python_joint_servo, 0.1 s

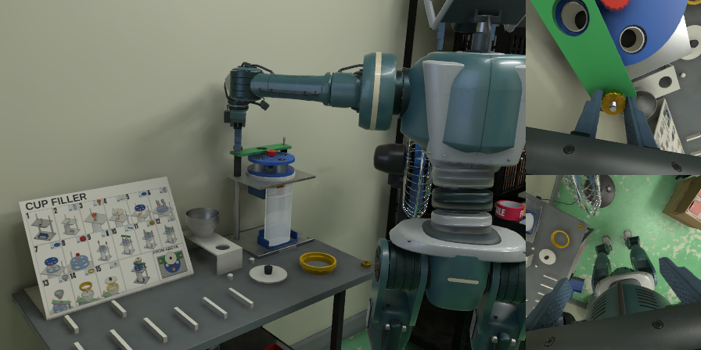R joints 144 17 -92 93 143 -100 81, 288 -12 674, 0 0 -100, 0 -100 0, 110. L joints 88 84 -92 71 91 -86 -92, 392 622 336, 0 0 -100, -98 -20 0, 28. Torso joints 494. Base. Camera -1196 254 705, 95 17 -27, 18 -98 3
right.servo_j([2.514, 0.291, -1.600, 1.625, 2.495, -1.744, 1.406])
right.gripper.move(0.110)
left.servo_j([1.534, 1.460, -1.612, 1.235, 1.590, -1.494, -1.599])
left.gripper.move(0.028)
torso.move(0.494)
base.move(0.000, 0.000, 0.000)

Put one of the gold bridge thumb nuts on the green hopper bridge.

right.servo_j([2.514, 0.290, -1.600, 1.624, 2.495, -1.745, 1.406])
left.servo_j([1.622, 1.457, -1.716, 1.237, 1.602, -1.487, -1.804])
left.gripper.move(0.038)
